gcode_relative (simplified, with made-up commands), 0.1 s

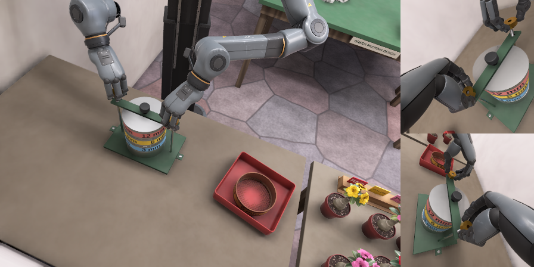R 442 -216 1028, 0 -1 -100, 86 52 0, 20, tips 17 27 124, 25 62 124, 6 65 125, -13 57 121. L 518 -42 1006, 0 -1 -100, -68 74 0, 20, tips 16 -28 123, 25 -64 124, 6 -65 124, -14 -60 121. Base. Camera 1005 -62 1639, -56 13 -82, 2 99 14

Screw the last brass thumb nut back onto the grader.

T1 G91 G1 X-0.5 Y0.1 Z-0.8 A0.0 B0.0 C0.0 S4.6
T1 M100 (thumb) 0.4 2.1 -0.6
T1 M100 (index) 0.0 -1.0 -0.5
T1 M100 (middle) 0.0 -1.0 -0.5
T2 G91 G1 X0.0 Y0.0 Z0.0 A0.0 B0.0 C0.0 S5.4
T2 M100 (thumb) 0.0 -1.2 -1.1
